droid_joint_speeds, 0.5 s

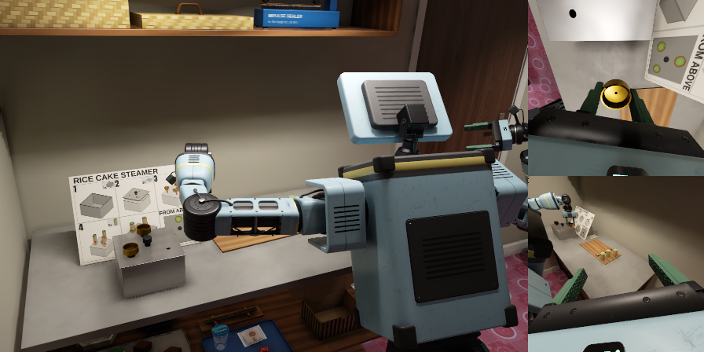R joints 42 59 63 132 -52 90 -17, 278 -347 1236, 59 77 -25, 80 -50 34, 110. L joints 100 87 -60 98 -89 102 96, 411 556 981, -1 1 -100, 100 -10 -1, 45. Torso joints 394. Base. Camera -856 716 1642, 89 -27 -38, -28 -96 4

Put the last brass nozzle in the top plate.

[0.00, 0.01, 0.00, 0.00, 0.00, 0.00, 0.00, 0.00, 0.14, 0.39, -0.17, -0.17, 0.07, -0.03, 0.16, 0.68, -0.002, 0.000, 0.000, 0.000]
